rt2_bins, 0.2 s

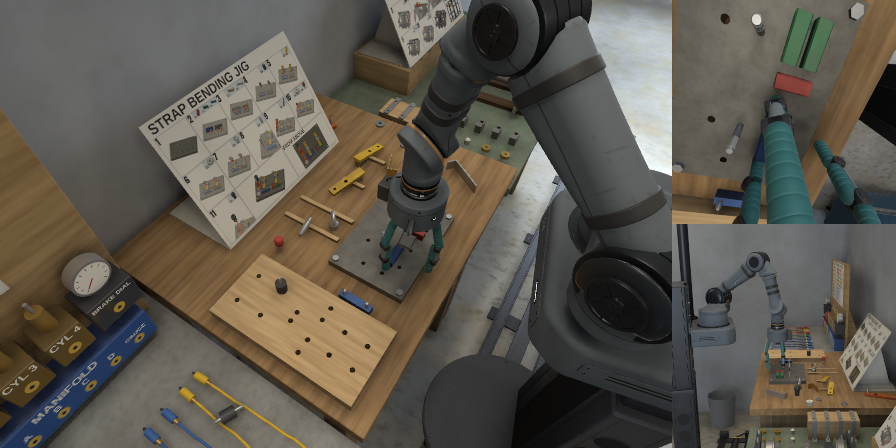R 360 -23 28, -1 1 -100, -68 -74 0, 82. Base. Camera 298 487 741, 25 -58 -77, -93 -37 -2

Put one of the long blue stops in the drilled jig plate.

0 127 128 127 128 128 128 62 128 128 128
